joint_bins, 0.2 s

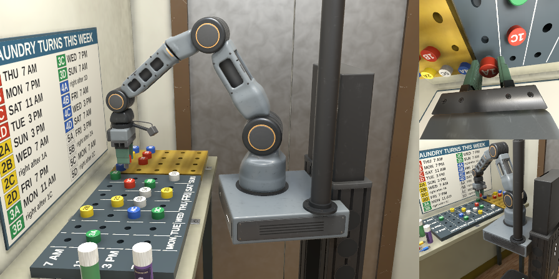R joints 17 22 108 0 50 -6, 473 -126 95, 0 -1 -100, 19 98 -1, 32. Torso joints 540. Base. Camera 328 1158 540, -9 -95 -29, -99 10 -2

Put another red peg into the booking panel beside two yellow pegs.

108 132 122 128 130 148 60 128 128 128 128
